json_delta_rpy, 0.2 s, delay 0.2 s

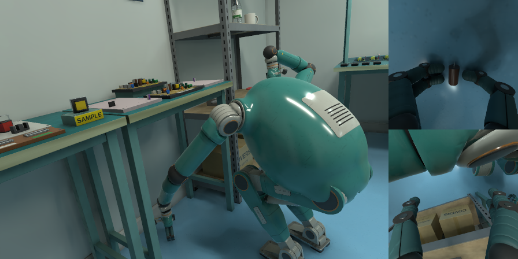R 277 -283 688, -17 -1 -98, 0 100 -1, 126, tips 0 -75 146, 12 74 147, -12 74 147. L 527 391 -1, 0 -1 -100, 89 -46 0, 29, tips 0 24 129, 12 -22 130, -12 -23 130. Base. Camera -503 877 949, 78 -56 -29, -61 -78 -12

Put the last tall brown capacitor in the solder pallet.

{"left": {"position": {"x": 0.0, "y": 0.1, "z": 0.9}, "grip": 0.15, "thumb": {"thumb_x": 0.0, "thumb_y": -2.5, "thumb_z": -0.1}, "index": {"index_x": 0.0, "index_y": 2.5, "index_z": -0.5}, "middle": {"middle_x": 0.0, "middle_y": 2.1, "middle_z": -0.4}}}
